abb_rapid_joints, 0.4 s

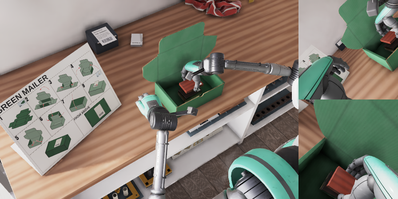R joints 71 19 -68 89 33 -84 61, 582 1 930, 0 0 -100, 100 -1 0, 51, tips 15 12 124, 21 77 125, 4 77 125, -12 77 122, -28 74 109. L joints 17 52 0 131 48 -75 20, 484 247 1007, 24 -5 -97, -94 25 -24, 79, tips 15 0 124, 21 -94 125, 4 -94 125, -12 -95 122, -28 -96 107. Torso joints 260. Base. Camera -79 602 1924, 53 -32 -78, -53 -85 -1
T_ROB_R: MoveAbsJ [71.1,18.6,-67.6,88.7,32.7,-84.1,61.3], vmax, fine, tool0;
T_ROB_R: g_MoveTo 50.8;
T_ROB_R: Set_thumb [14.8,11.6,124.1];
T_ROB_R: Set_index [20.6,77.3,125.4];
T_ROB_R: Set_middle [3.6,77.3,124.8];
T_ROB_R: Set_ring [-12.4,76.9,121.8];
T_ROB_R: Set_little [-27.5,73.6,109.1];
T_ROB_L: MoveAbsJ [16.5,51.8,-0.1,131.1,47.5,-74.6,19.6], vmax, fine, tool0;
T_ROB_L: g_MoveTo 79.2;
T_ROB_L: Set_thumb [14.7,0.4,124.0];
T_ROB_L: Set_index [20.9,-94.0,125.4];
T_ROB_L: Set_middle [4.4,-93.7,124.8];
T_ROB_L: Set_ring [-12.2,-94.6,121.9];
T_ROB_L: Set_little [-27.5,-96.0,106.6];
Set_torso [259.7];
Set_base [0.0,0.0,0.0];

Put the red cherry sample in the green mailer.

T_ROB_R: MoveAbsJ [68.8,18.7,-68.6,87.6,30.6,-81.5,61.9], vmax, fine, tool0;
T_ROB_R: g_MoveTo 36.2;
T_ROB_R: Set_thumb [15.6,30.5,122.1];
T_ROB_R: Set_index [20.4,66.8,123.9];
T_ROB_R: Set_middle [3.8,71.2,123.6];
T_ROB_R: Set_ring [-12.8,73.2,120.8];
T_ROB_R: Set_little [-27.5,73.4,109.1];
T_ROB_L: MoveAbsJ [16.6,51.8,-0.1,131.1,47.5,-74.6,19.6], vmax, fine, tool0;
T_ROB_L: g_MoveTo 79.6;
T_ROB_L: Set_thumb [14.8,0.7,124.0];
T_ROB_L: Set_index [20.9,-94.1,125.3];
T_ROB_L: Set_middle [4.5,-93.9,124.8];
T_ROB_L: Set_ring [-12.1,-94.8,121.9];
T_ROB_L: Set_little [-27.5,-96.1,106.5];
Set_base [0.0,0.1,0.0];
